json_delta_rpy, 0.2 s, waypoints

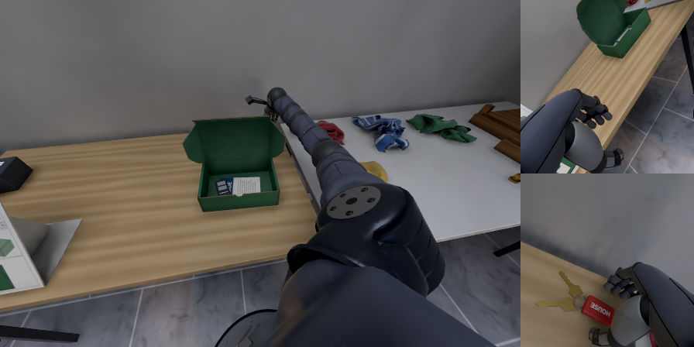R 598 -670 815, 8 4 -100, 65 -76 2, 60, tips 15 9 125, 21 85 125, 4 84 126, -13 85 121, -28 87 109. L 388 211 955, 3 -6 -100, -40 91 -7, 45, tips 15 -17 124, 21 -77 126, 4 -77 125, -13 -78 122, -27 -80 109. Base. Head -49 46. Camera 103 -61 1306, 46 -52 -72, -75 -66 0

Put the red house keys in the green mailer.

{"right": {"position": {"x": 0.0, "y": 0.0, "z": -22.0}, "rotation": {"roll": -0.1, "pitch": 0.0, "yaw": 0.2}, "thumb": {"thumb_x": 0.1, "thumb_y": -0.3, "thumb_z": 0.0}, "index": {"index_x": 0.0, "index_y": -0.3, "index_z": 0.0}, "middle": {"middle_x": 0.0, "middle_y": -0.5, "middle_z": -0.2}, "ring": {"ring_x": 0.0, "ring_y": 0.3, "ring_z": 0.0}, "little": {"little_x": -0.1, "little_y": 0.0, "little_z": 0.0}}, "left": {"position": {"x": -1.1, "y": 0.5, "z": 0.5}, "grip": 0.48, "thumb": {"thumb_x": -0.2, "thumb_y": -1.0, "thumb_z": 0.1}, "index": {"index_x": 0.0, "index_y": 0.2, "index_z": 0.0}, "middle": {"middle_x": -0.3, "middle_y": -0.1, "middle_z": 1.1}, "ring": {"ring_x": 0.0, "ring_y": 0.5, "ring_z": 0.0}, "little": {"little_x": -0.1, "little_y": 0.4, "little_z": 0.0}}}
